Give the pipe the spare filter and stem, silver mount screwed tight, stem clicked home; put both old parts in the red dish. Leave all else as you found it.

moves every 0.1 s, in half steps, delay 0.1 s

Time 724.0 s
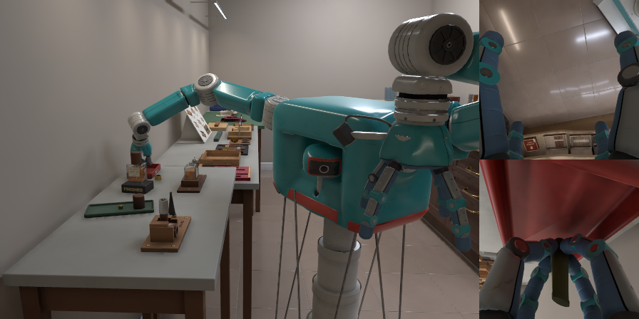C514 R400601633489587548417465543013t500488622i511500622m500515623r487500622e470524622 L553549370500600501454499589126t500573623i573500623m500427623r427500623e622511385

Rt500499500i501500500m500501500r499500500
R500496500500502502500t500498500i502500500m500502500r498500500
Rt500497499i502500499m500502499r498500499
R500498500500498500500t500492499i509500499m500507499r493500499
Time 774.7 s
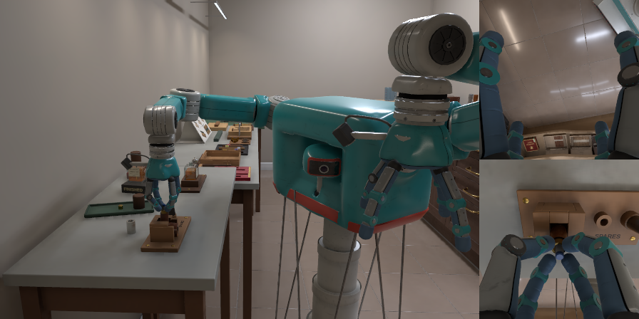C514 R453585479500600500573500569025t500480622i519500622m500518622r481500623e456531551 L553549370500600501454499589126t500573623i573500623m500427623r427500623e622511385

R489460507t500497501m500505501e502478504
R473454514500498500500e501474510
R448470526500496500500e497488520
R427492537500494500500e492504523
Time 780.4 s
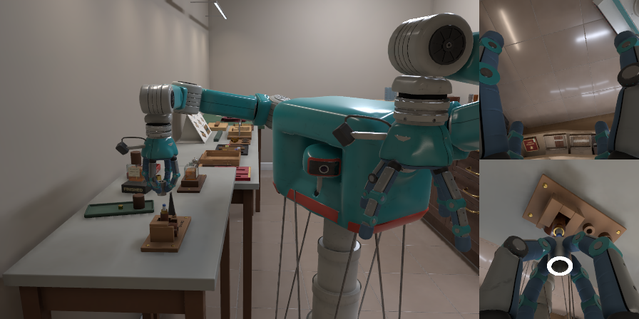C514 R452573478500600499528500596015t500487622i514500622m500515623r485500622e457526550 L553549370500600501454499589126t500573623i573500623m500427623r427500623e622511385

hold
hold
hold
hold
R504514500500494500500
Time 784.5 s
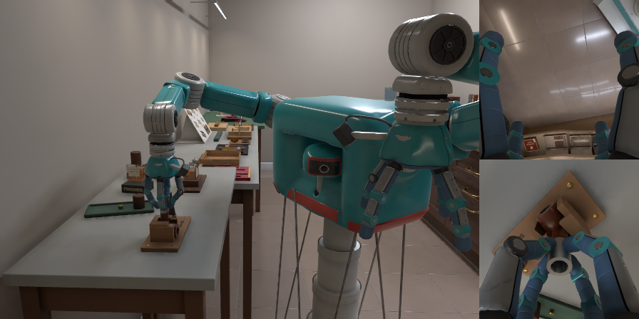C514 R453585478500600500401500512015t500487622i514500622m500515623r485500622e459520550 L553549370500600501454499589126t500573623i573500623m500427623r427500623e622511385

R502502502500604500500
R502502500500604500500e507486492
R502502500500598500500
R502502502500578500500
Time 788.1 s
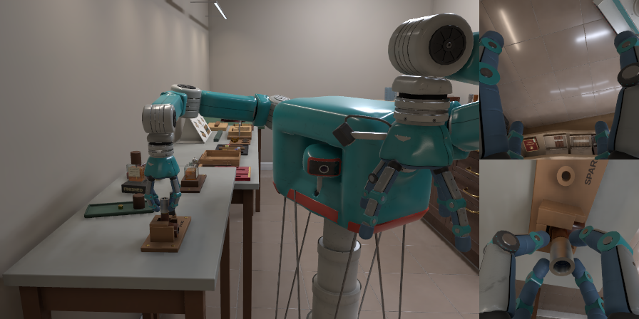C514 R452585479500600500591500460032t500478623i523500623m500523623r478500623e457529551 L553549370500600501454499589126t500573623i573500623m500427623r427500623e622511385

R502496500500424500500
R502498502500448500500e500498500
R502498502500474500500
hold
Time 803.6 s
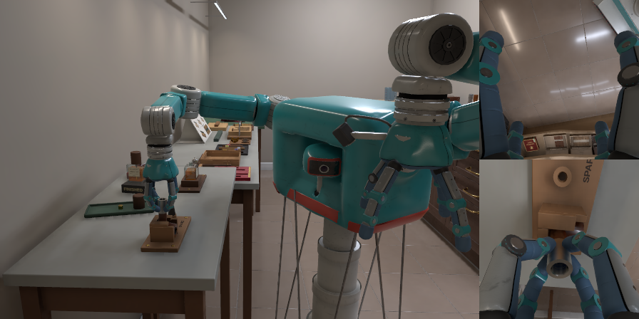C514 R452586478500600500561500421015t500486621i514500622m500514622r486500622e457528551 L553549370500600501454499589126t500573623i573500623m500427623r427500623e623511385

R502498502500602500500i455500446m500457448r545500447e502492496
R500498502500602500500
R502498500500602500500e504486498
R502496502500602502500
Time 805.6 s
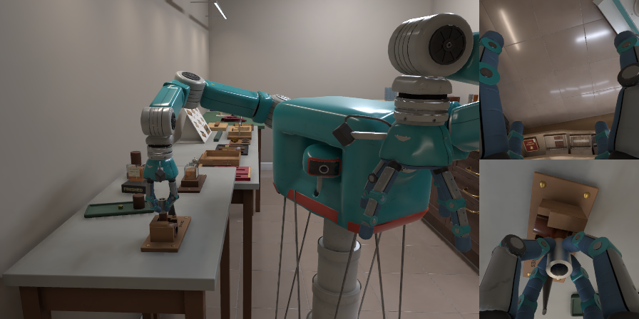C514 R452586479500600500418500557015t500486621i514500622m500514622r486500622e459520549 L553549370500600501454499589126t500573623i573500623m500427623r427500623e622511385

R500496502500506500500
R500496500500530500500
R502498500500552500500
R502498502500540500500
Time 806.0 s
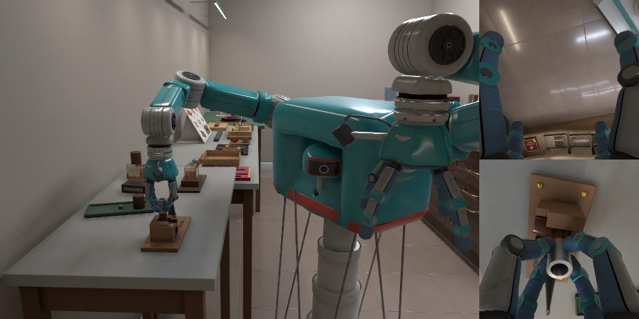C514 R452586479500600500427500569015t500486621i514500622m500514622r486500622e459519549 L553549370500600501454499589126t500573623i573500623m500427623r427500623e622511385

R502496502500516500500
hold
hold
R502496500500530500500e504490498
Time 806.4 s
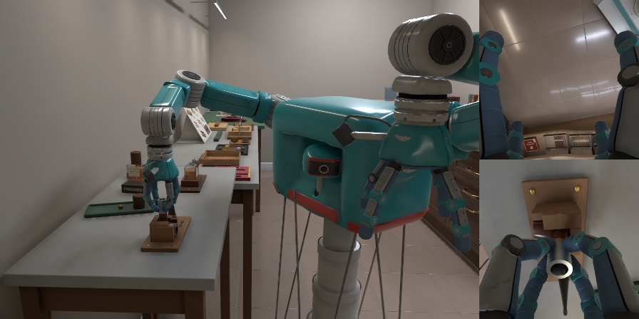C514 R452586479500600500437500578015t500486621i514500622m500514622r486500622e459519549 L553549370500600501454499589126t500573623i573500623m500427623r427500623e622511385

R502496500500556502500
R502496502500542502500
hold
hold
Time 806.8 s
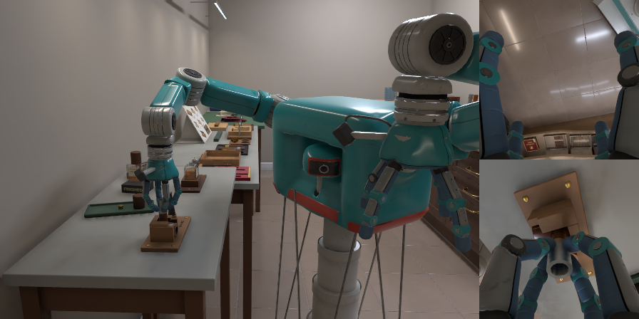C514 R452586479500600500459499591015t500486621i514500622m500514622r486500622e460517549 L553549370500600501454499589126t500573623i573500623m500427623r427500623e622511385

hold
R500496500500528500500
R500496500500552500500
R502496500500538500500
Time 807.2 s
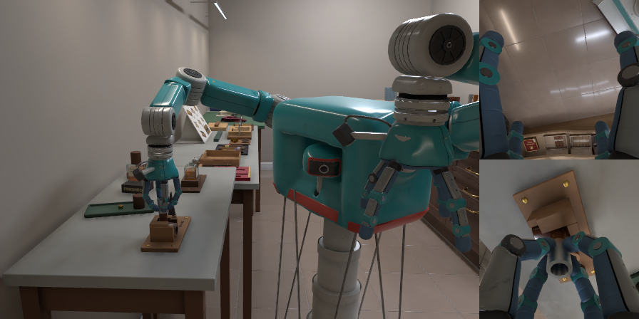C514 R452586479500600501473499596015t500486621i514500622m500514622r486500622e460517549 L553549370500600501454499589126t500573623i573500623m500427623r427500623e622511385

hold
hold
R502496502500500500500t500528478i460500462m500461463r540500462
R502498502500498500500t500511494i483500491m500483491r517500491
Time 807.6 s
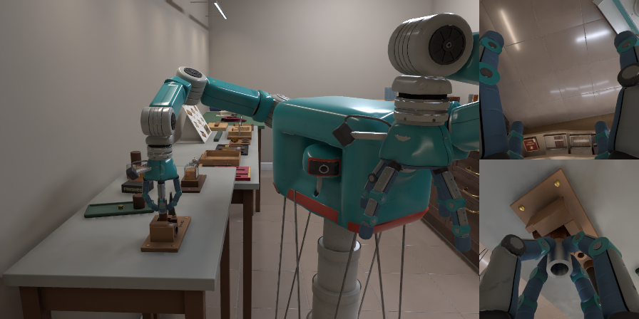C514 R452586479500600501482499598015t500486621i514500622m500514622r486500622e460517549 L553549370500600501454499589126t500573623i573500623m500427623r427500623e622511385

R502498500500502500500t500499500i501500500m500501500r500500501
R502498500500506500500t500498500i502500500m500502500r498500500
R502498500500502500500t500497500i502500500m500502500r497500500
R500496502500496500500t500497499i503500499m500503499r497500499
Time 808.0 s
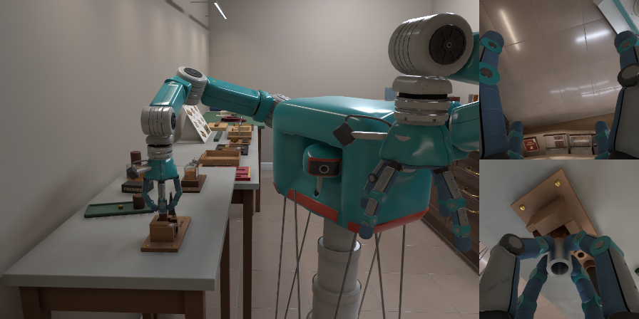C514 R452586479500600501483499599020t500484622i516500623m500517623r484500623e460517548 L553549370500600501454499589126t500573623i573500623m500427623r427500623e622511385

R500482502500488500500t500493501i507500500m500506500r494500500
R502468502500480500500
R502458502500472500500e506478504
R502456504500468500500t500499501
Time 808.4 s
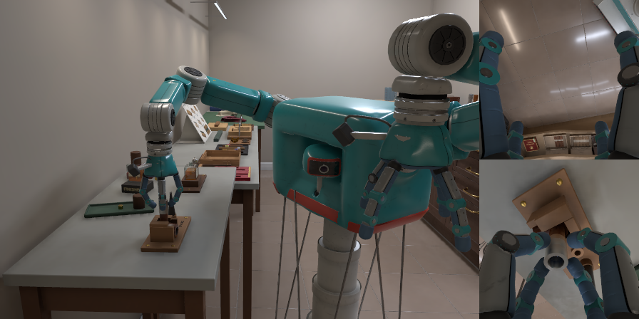C514 R452582479500600501472500596031t500477623i522500623m500522622r478500623e461514549 L553549370500600501454499589126t500573623i573500623m500427623r427500623e622511385

R503462516500466500500
R504476532500464500500
R501486540500464500500
R503496544500464500500
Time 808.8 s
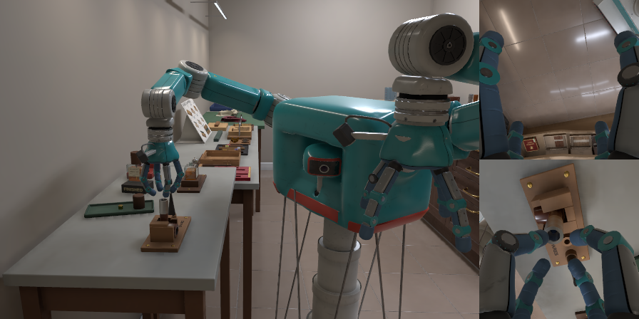C514 R452576482500600500450500587033t500477623i524500623m500523623r477500623e460512553 L553549370500600501454499589126t500573623i573500623m500427623r427500623e622511385

R503500544500466500500
R503500544500466498500
R503498544500464498500
R503498544500464500500
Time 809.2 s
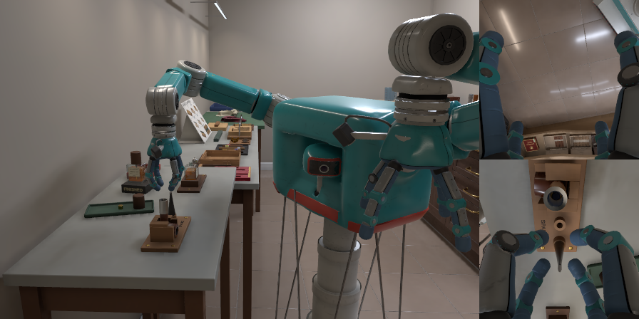C514 R452576492500600500429500570033t500477623i524500623m500523623r477500623e458512563 L553549370500600501454499589126t500573623i573500623m500427623r427500623e622511385

R503502544500464500500
R503508542502464500500
R501518536502466500500
R502528530500466500500e498508526
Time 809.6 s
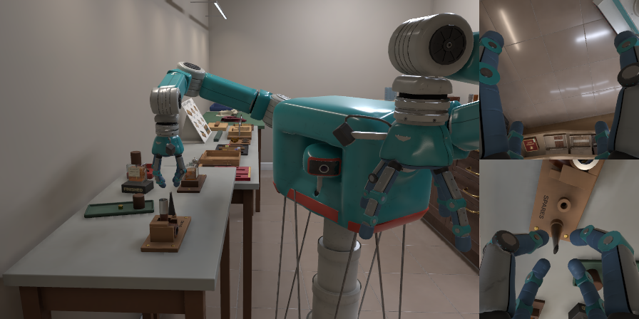C514 R452577502500600500411500545033t500477623i524500623m500523623r477500623e457514575 L553549370500600501454499589126t500573623i573500623m500427623r427500623e622511385

R503534520500464498500e497512516
R501536510500464500500e494522506
R502542504500464500500
R502542502500468500500
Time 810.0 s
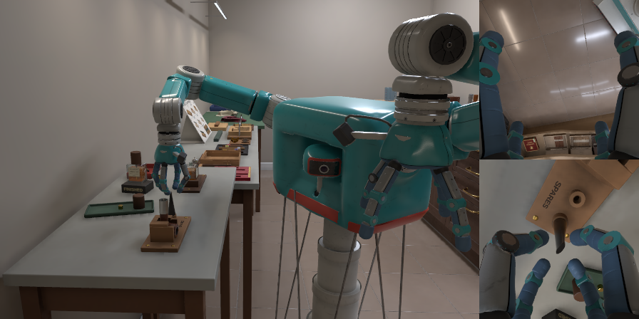C514 R452585506500600500403500523033t500477623i524500623m500523623r477500623e456516577 L553549370500600501454499589126t500573623i573500623m500427623r427500623e622511385

R502544500500476500500
R502544500500488500500
R500538500500496500500
R500528500
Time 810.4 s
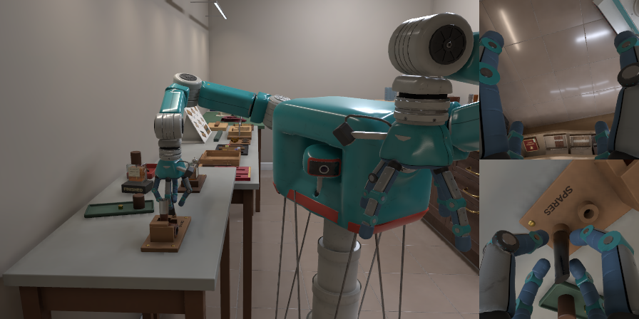C514 R452596506500600500400500504033t500477623i524500623m500523623r477500623e454524576 L553549370500600501454499589126t500573623i573500623m500427623r427500623e622512385

R502514502
R502502502500500500500
hold
hold
R498496502500498500500t500509500i492500500m500493500r508500500
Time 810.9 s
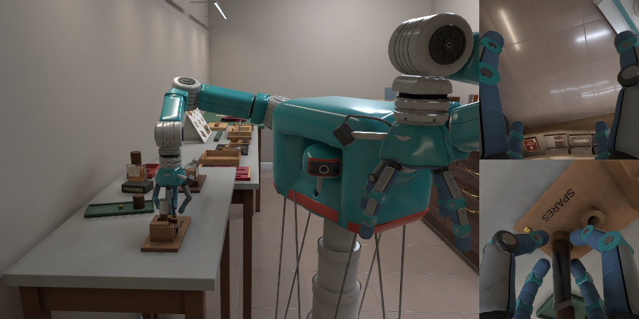C514 R452599506500600500400500504033t500477623i524500623m500523623r477500623e454525575 L553549370500600501454499589126t500573623i573500623m500427623r427500623e622512385

R496496502500496500500t500512500i488500500m500489500r511500500
R498496502500498500500t500509500i488500500m500489500r511500500
R500496502500502500500t500506500i494500500m500495500r505500500
R500498502500500500500t500502499i498500499m500499500
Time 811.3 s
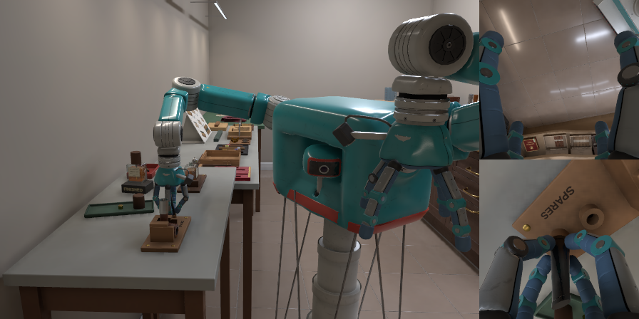C514 R452599506500600500400500503016t500486624i516500624m500515624r485500624e454525576 L553549370500600501454499589126t500573623i573500623m500427623r427500623e622512385

Rt500517490i476500485m500479487r522500486
Rt500528479i462500468m500464470r536500470
R500498500500502500500t500528479i462500467m500464469r536500469
Rt500524483i466500473m500468475r531500475
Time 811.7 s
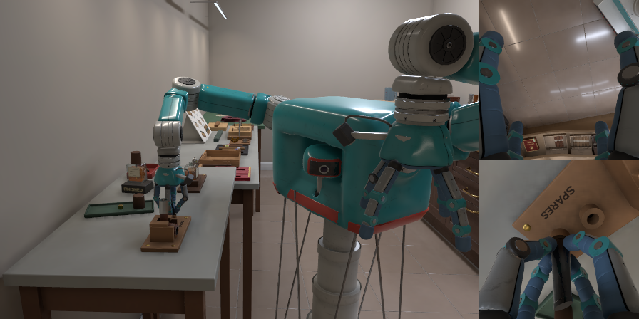C514 R452599506500600500400500502013t500488623i515500623m500514623r487500622e454525576 L553549370500600501454499589126t500573623i573500623m500427623r427500623e622512385

R500494502500498502500t500527479i461500466m500464468r535500469
R500484502500500502500t500528478i460500464m500462466r536500467
R500468500500504500500i460500463m500462465
R500446500
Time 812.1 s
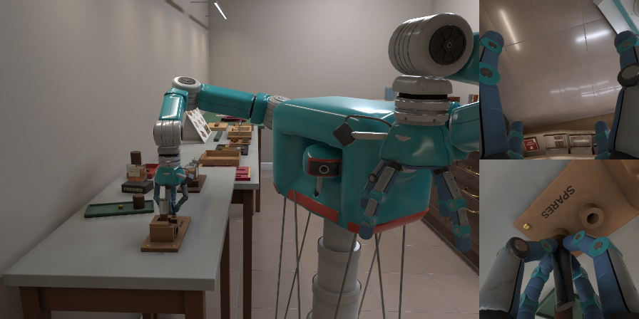C514 R452597506500600500400500503012t500489622i515500623m500514622r488500622e454523576 L553549370500600501454499589126t500573623i573500623m500427623r427500623e622512385

R500428498t500524483i464500471m500466473r531500475e510460505
R501410492t500521486i468500476m501470478r528500480
R501402480m501470478
R502416452m501470477r528500479
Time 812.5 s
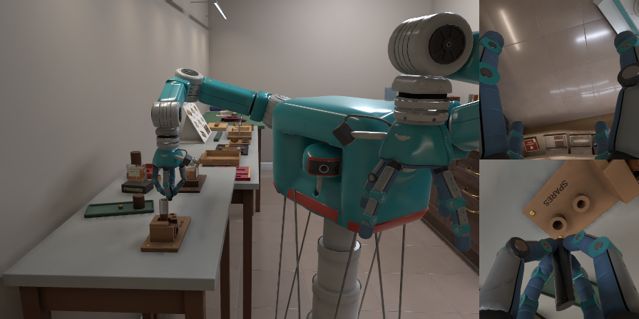C514 R451580505500600500400500504012t500488622i515500623m500514622r488500622e457515576 L553549370500600501454499589126t500573623i573500623m500427623r427500623e622511385

R502436424
R503464408
R503482408
R501492426
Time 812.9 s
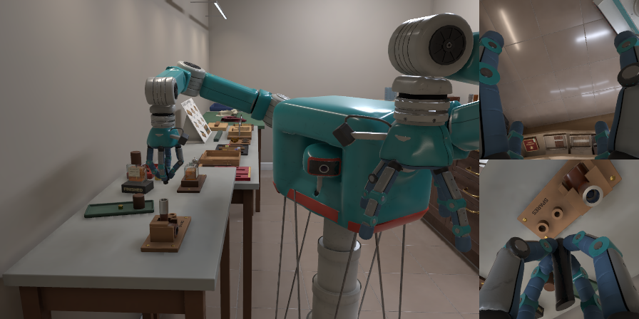C514 R452569491501600500400501504012t500488622i515500623m500514622r488500622e458512563 L553549370500600501454499589126t500573623i573500623m500427623r427500623e623511385

R500496448
R500498474i467500475m501469477e510498471
R501498492m501469477
R502496500m501469477
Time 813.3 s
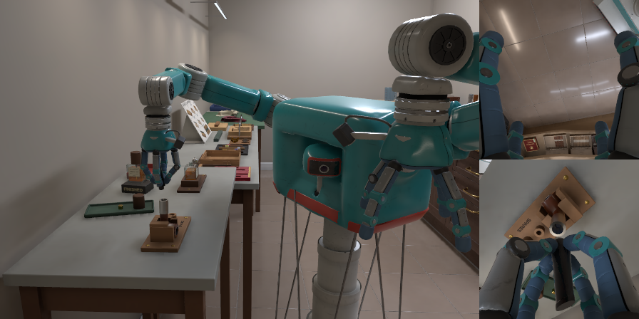C514 R452569478501600501400501504012t500488622i515500623m500514622r488500622e461513550 L553549370500600501454499589126t500573623i573500623m500427623r427500623e622512385

Rm501469477
R502500502m501470477
R504512504m502470477
R506526504500500502500i467501475m502470477
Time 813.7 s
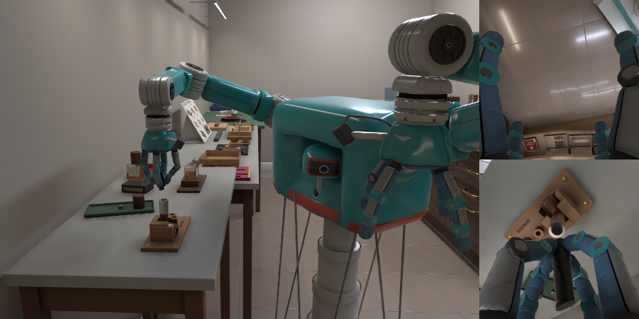C514 R452570478500600500400500504012t500488622i515500623m500514622r488500622e461514550 L553549370500600501454499589126t500573623i573500623m500427623r427500623e622512385

R506528504i467501475m502469477
R506524502i467501475m502469477
R504520502i467501475m502469477r528501480
R502520502i467501475m502469477r528501480
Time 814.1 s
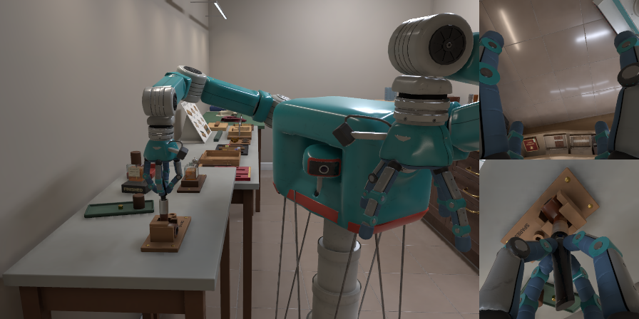C514 R453576479500600500400500504012t500488622i515500623m500514622r488500622e460516551 L553549370500600501454499589126t500573623i573500623m500427623r427500623e622512385

R500516500i467501475m502469477r528501480
R502514500t501521487i467501475m502469477r528501480
R502518502t501522485i466501473m502468475r530501478
R502524502t501525482i463501468m502465470r533501473
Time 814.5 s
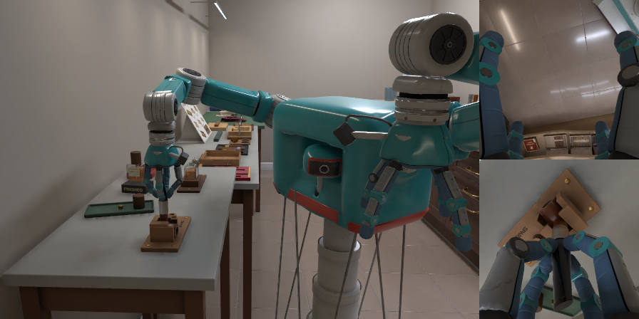C514 R453578479499600499400499504012t500488622i515500623m500514622r488500622e459517551 L553549370500600501454499589126t500573623i573500623m500427623r427500623e622511385

R502530502t500528478i461500465m500463467r536500467
R502536504t500529476i460500463m500462465r538500464
R500536504t500530474i459500460m500460462r538500462
Rt500531473i457500457m500459460r539500460
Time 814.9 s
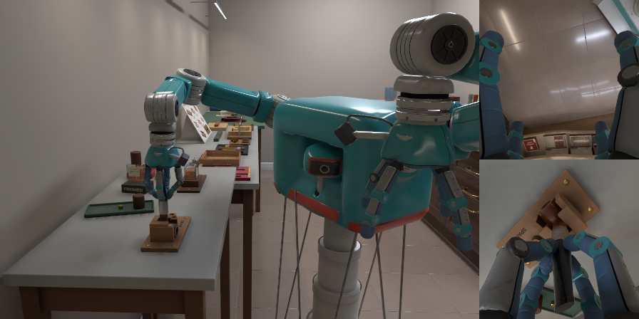C514 R453579479498600499400498504012t500489622i515500622m500514621r488500621e459518551 L554549370500600501454499589126t500573623i573500623m500427623r427500623e622511385

R502524504t500532471i456500453m500458456r540500456
R502512504t500533469i456500450m500457453r541500454
R500504504
R502496504
